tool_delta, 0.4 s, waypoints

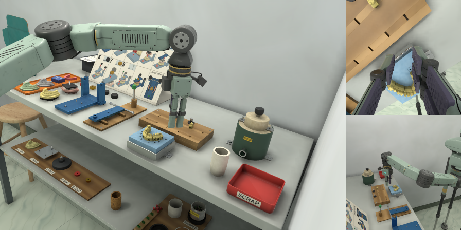R 42 368 734, 0 100 0, 28 0 -96, 26. Base. Camera 461, 5 43 90, 99 -10 0

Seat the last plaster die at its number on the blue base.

R554473501500500572500 B500500500
